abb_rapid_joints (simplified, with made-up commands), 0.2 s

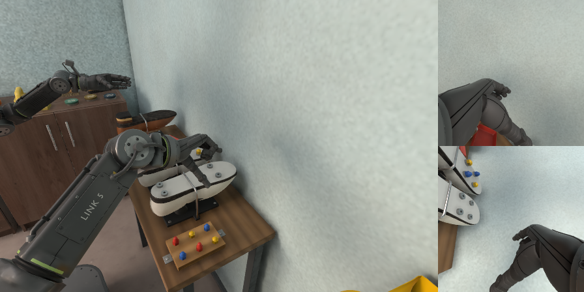R joints -8 61 14 129 33 -51 -9, 508 -382 261, 59 -43 -68, 76 57 31, 61, tips 13 -11 103, 13 89 104, 5 36 63, -8 34 56, -18 33 50. L joints -4 38 4 134 38 -37 96, 497 202 301, 51 -85 -9, -86 -52 2, 81, tips 13 10 103, 18 -89 104, 3 -89 105, -11 -90 102, -24 -88 86. Torso joints 751. Base. Camera 238 -736 592, 53 66 -53, 79 -61 3
T_ROB_R: MoveAbsJ [-8.1,60.9,13.8,129.1,32.5,-51.0,-9.1], v10, fine, tool0;
T_ROB_R: g_MoveTo 60.7;
T_ROB_R: Set_thumb [12.7,-10.6,103.2];
T_ROB_R: Set_index [13.0,88.8,103.9];
T_ROB_R: Set_middle [5.4,36.5,62.7];
T_ROB_R: Set_ring [-8.3,33.6,55.6];
T_ROB_R: Set_little [-17.6,32.9,50.4];
T_ROB_L: MoveAbsJ [-3.9,38.3,4.3,134.2,38.0,-37.3,95.6], v10, fine, tool0;
T_ROB_L: g_MoveTo 80.6;
T_ROB_L: Set_thumb [12.6,10.3,103.3];
T_ROB_L: Set_index [17.8,-89.0,104.3];
T_ROB_L: Set_middle [3.3,-89.5,105.3];
T_ROB_L: Set_ring [-10.6,-90.1,102.1];
T_ROB_L: Set_little [-23.6,-87.9,85.7];
Set_torso [751.3];
Set_base [0.0,0.0,0.0];

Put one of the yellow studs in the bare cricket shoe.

T_ROB_R: MoveAbsJ [-3.1,64.7,7.1,121.6,54.4,-58.5,-6.0], v300, fine, tool0;
T_ROB_R: g_MoveTo 60.4;
T_ROB_R: Set_thumb [12.5,-10.3,103.3];
T_ROB_R: Set_index [13.7,89.0,104.3];
T_ROB_R: Set_middle [5.5,37.0,62.8];
T_ROB_R: Set_ring [-8.0,34.1,55.5];
T_ROB_R: Set_little [-18.2,33.0,50.1];
T_ROB_L: MoveAbsJ [-4.0,38.3,4.3,134.1,38.0,-37.1,95.5], v10, fine, tool0;
Set_torso [752.1];
Set_base [-0.2,0.1,0.0];
